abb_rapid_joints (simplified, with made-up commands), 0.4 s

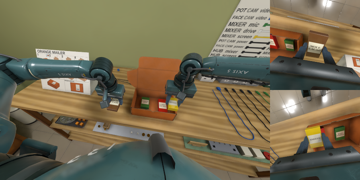R joints 103 34 -104 108 -81 80 -108, 421 -108 148, -1 0 -100, 0 100 0, 44. L joints 92 53 -92 131 -99 88 -101, 370 176 146, 17 1 -98, -1 100 1, 51. Torso joints 475. Base. Head 12 44. Camera 109 17 506, 70 15 -70, 21 -98 0
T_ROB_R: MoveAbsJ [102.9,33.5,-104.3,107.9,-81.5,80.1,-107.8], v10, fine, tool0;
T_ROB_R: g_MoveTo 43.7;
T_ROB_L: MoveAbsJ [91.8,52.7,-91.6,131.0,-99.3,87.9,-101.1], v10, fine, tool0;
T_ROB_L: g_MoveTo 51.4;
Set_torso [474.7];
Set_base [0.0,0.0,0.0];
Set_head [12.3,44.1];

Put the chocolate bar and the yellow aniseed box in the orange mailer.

T_ROB_R: MoveAbsJ [103.0,33.5,-104.3,108.0,-81.5,80.1,-107.7], v50, fine, tool0;
T_ROB_R: g_MoveTo 35.5;
T_ROB_L: MoveAbsJ [91.8,52.8,-91.5,131.1,-99.2,87.9,-101.1], v50, fine, tool0;
T_ROB_L: g_MoveTo 42.7;
Set_base [8.8,-22.5,1.2];
